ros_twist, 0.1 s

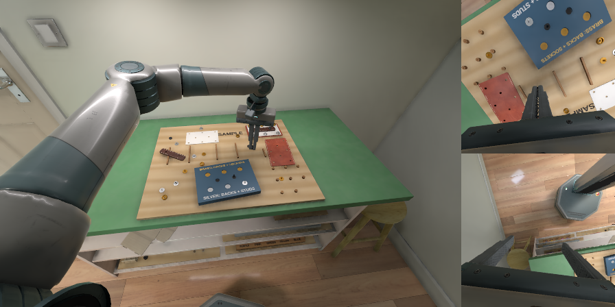R 348 -493 318, 0 0 -100, 0 100 0, 128. L 683 47 55, 0 0 -100, 0 100 0, 3. Base. Head 12 44. Camera 135 15 544, 70 16 -70, 22 -98 0

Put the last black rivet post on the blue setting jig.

right_twist: {linear: {x: 0.000, y: 0.000, z: 0.000}, angular: {x: 0.00, y: 0.00, z: 0.00}}
right_gripper: {position: 0.128}
left_twist: {linear: {x: -0.201, y: 0.120, z: 0.053}, angular: {x: 0.00, y: 0.00, z: 0.00}}
left_gripper: {position: 0.000}
cmd_vel: {linear: {x: 0.000, y: 0.000}, angular: {z: 0.00}}
head: {pan: 0.00, tilt: 0.00}
